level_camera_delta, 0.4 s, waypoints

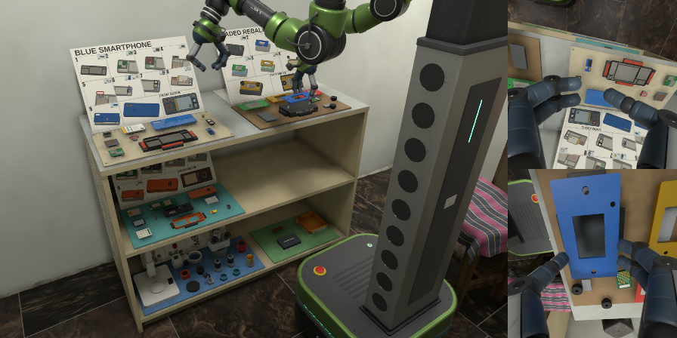R 192 532 1443, -2 100 -1, -48 0 88, 61, tips 0 -39 145, 12 39 147, -12 38 146. L -138 363 1196, 0 100 0, -83 0 -56, 25, tips 0 22 129, 12 -21 130, -12 -21 131. Base. Camera 1365, 0 52 86, 100 0 0

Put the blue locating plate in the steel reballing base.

R502500501500500500485t500514498i500487498m500488499 L500500500500500500501t500500500i500500500m500500500
